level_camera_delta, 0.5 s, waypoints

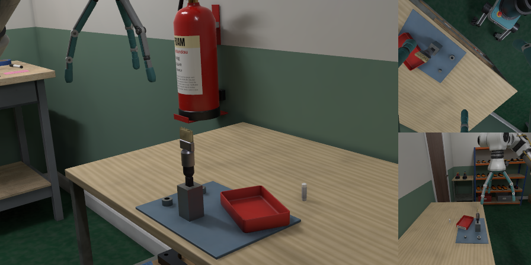R -167 161 993, 0 100 0, -72 0 69, 175, tips 0 -96 200, 83 48 200, -83 48 200. Base. Camera 476, -2 28 96, 100 5 0

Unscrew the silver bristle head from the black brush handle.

R552529491500534500475t500516500i486492500m514492500 B500500500
